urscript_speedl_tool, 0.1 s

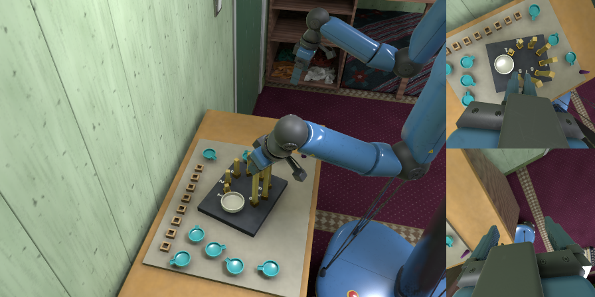R 262 782 1225, -16 98 8, 47 0 88, 94. L 66 743 709, -29 88 38, 80 0 61, 12. Camera 935, -2 69 73, 100 3 0

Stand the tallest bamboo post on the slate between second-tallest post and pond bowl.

speedl(in_tool([0.000, 0.000, 0.000, 0.00, 0.00, 0.00]), a=5) # right
rq_move(0) # right
speedl(in_tool([0.003, 0.003, 0.000, -0.03, -0.03, -0.01]), a=5) # left
rq_move(181) # left
